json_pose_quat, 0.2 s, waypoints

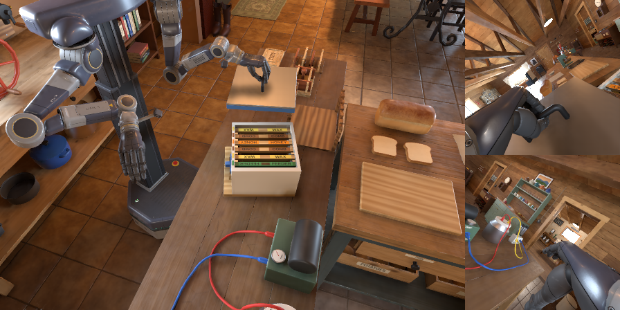R 410 -339 292, 44 -37 -82, 63 -53 57, 96, tips 15 -12 123, 21 106 124, 4 106 125, -13 107 122, -28 104 102. L 496 312 299, 48 14 -86, -80 -34 -50, 0, tips 15 -40 123, 20 -51 125, 5 -46 123, -12 -48 121, -27 -58 109. Base. Camera 1000 -665 1065, -37 54 -76, 83 56 -1
{"right": {"position": [0.410, -0.339, 0.292], "rotation": [0.272, 0.864, 0.404, 0.125], "gripper": 0.096, "thumb": [0.015, -0.012, 0.123], "index": [0.021, 0.106, 0.124], "middle": [0.004, 0.106, 0.125], "ring": [-0.013, 0.107, 0.122], "little": [-0.028, 0.104, 0.102]}, "left": {"position": [0.496, 0.312, 0.299], "rotation": [0.199, -0.801, 0.539, -0.168], "gripper": 0.000, "thumb": [0.015, -0.040, 0.123], "index": [0.020, -0.051, 0.125], "middle": [0.005, -0.046, 0.123], "ring": [-0.012, -0.048, 0.121], "little": [-0.027, -0.058, 0.109]}, "base": [0.000, 0.000, 0.000]}

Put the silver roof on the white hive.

{"right": {"position": [0.410, -0.339, 0.293], "rotation": [0.268, 0.865, 0.405, 0.125]}, "left": {"position": [0.528, 0.262, 0.301], "rotation": [0.201, -0.811, 0.525, -0.164], "thumb": [0.019, -0.068, 0.110], "index": [0.019, -0.033, 0.117], "middle": [0.005, -0.041, 0.120], "ring": [-0.012, -0.047, 0.120], "little": [-0.026, -0.056, 0.108]}}
